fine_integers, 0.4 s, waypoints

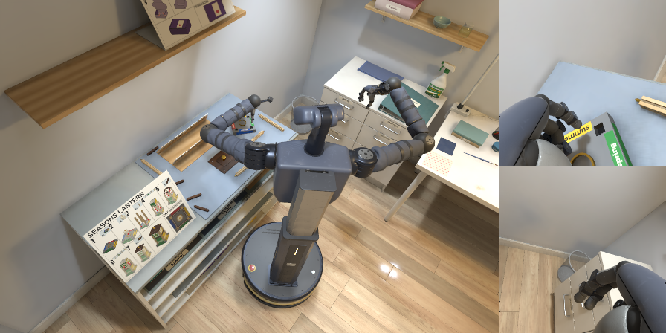R 561 -351 285, 0 0 -100, 92 39 0, 44, tips 16 17 124, 24 76 126, 6 76 125, -10 41 66, -22 39 60. L 606 269 94, -2 -2 -100, -93 -38 3, 54, tips 15 1 124, 15 -93 125, 6 -43 75, -10 -40 66, -21 -39 60. Base. Camera -785 254 1415, 61 0 -79, 5 -100 4
56121,-35077,28501,-17297,-26217,21,4449,1554,1687,12442,2379,7637,12567,650,7635,12505,-993,4070,6561,-2162,3918,5952,60563,26909,9367,25826,-17345,-89,5412,1531,71,12385,1468,-9348,12507,647,-4334,7455,-993,-3999,6576,-2131,-3879,5964,0,0,0

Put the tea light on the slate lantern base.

56103,-35066,28519,-17298,-26219,20,4423,1558,1693,12443,2397,7599,12562,646,7700,12502,-995,4074,6577,-2150,3867,5966,58142,32896,13927,26544,-11681,-406,5400,1534,82,12372,1466,-9399,12555,650,-4337,7379,-1001,-4013,6571,-2101,-3886,5917,-6,0,-2
